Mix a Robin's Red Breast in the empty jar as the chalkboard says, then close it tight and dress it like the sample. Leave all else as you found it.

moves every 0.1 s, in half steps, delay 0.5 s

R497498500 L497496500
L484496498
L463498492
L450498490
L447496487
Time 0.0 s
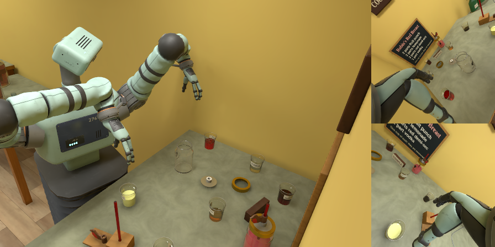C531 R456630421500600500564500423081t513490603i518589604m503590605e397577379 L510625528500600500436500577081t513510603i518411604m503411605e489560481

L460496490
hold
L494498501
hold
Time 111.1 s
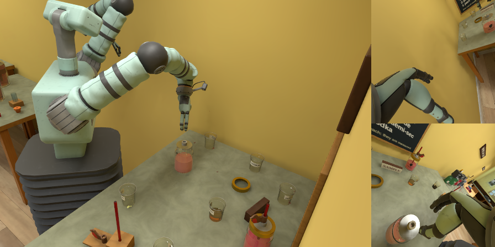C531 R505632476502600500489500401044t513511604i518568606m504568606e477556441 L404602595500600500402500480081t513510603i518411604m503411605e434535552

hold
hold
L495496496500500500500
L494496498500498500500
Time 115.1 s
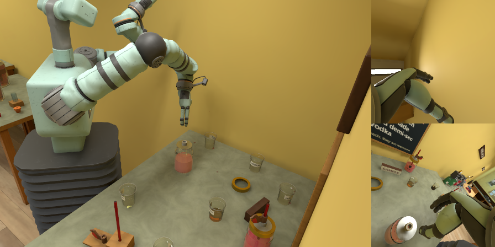C531 R506629476502600500489500401044t513511604i518568606m504568606e477552442 L476527537519451585416537540081t513510603i518411604m503410605e464594565

Re500502503 L519644474524498568500e496420485
L504584475467494537500e505408461
L498552479446486519500e504412448
L494538491442478511500e499420444
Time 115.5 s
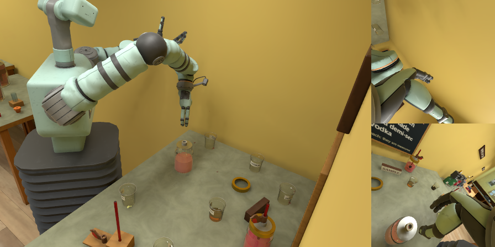C531 R506629476502600500489500401044t513511604i518568606m504568606e477552442 L494564519566425503426435482081t513510603i518411604m503410605e457591580

L491530508442470504500e491420448
L488522523444464495500e486426449
L484514531447460487500e483434450
L483506535450458480500e477436450
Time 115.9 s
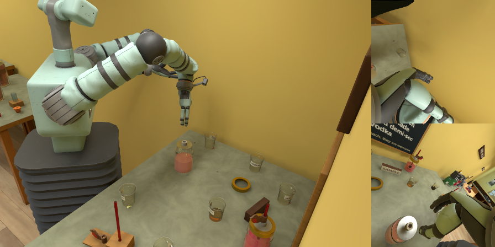C531 R506629476502600500489500401044t513511604i518568606m504568606e476552442 L497588515586451510452413486081t513510603i518411604m503410605e458573573

L483498540451456473500
L480490543451456465500
L479484544454458458500e467448457
L477478543458458453500e466454459
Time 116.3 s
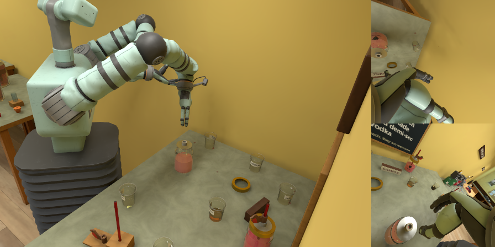C531 R506629476502600500489500401044t513511604i518568606m504568606e476552442 L495594521576460550449415510081t513510603i518411604m503410605e455556561

L477472540461460448500e464458458
L477468538464464445500e462460461
L476466535466466442500e461464465
L475464533469468441500e461468468
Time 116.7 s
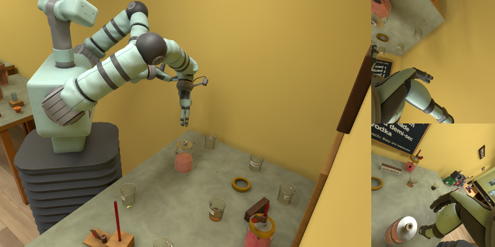C531 R506629476502600500489500401044t513511604i518568606m504568606e476552442 L490593532544468584424437516081t513510603i518411604m503410605e447542550

L475462529473472442500e462472471
L478462526478476443500e463476472
L478464523479478444500e466480472
L477466520483482447500e468482476
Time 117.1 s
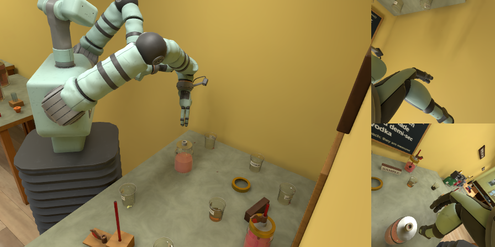C531 R506629476502600500489500401044t513511604i518568606m504568606e476552442 L484588541507482598403477503081t513510603i518411604m503410605e439533542

L480468517487484450500e471486478
L481470516489486454500e474488481
L483472512490488460500e476490485
L484476511491490466500e481492486
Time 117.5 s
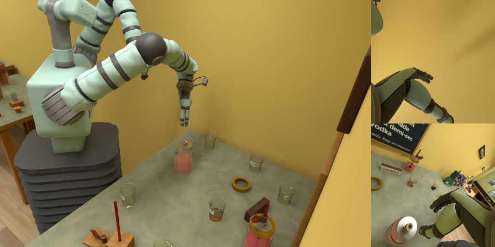C531 R506629476502600500489500401044t513511604i518568606m504568606e476552442 L479581547484502599403519484081t513510603i518411604m503410605e430527535

L487480508493492472500e486494489
L488484506497494478500e489496492
L492488504498496483500e493498492
L495492504499498492500e497500498
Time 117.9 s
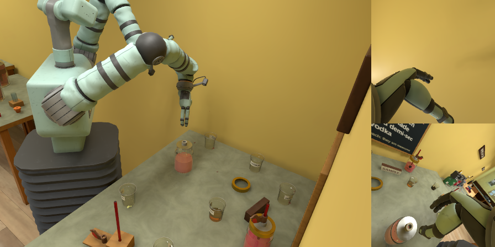C531 R506629476502600500489500401044t513511604i518568606m504568606e476552442 L475575551477518596418549471081t513510603i518411604m503410605e423523531

L496494499500498497500
L496496499
hold
hold
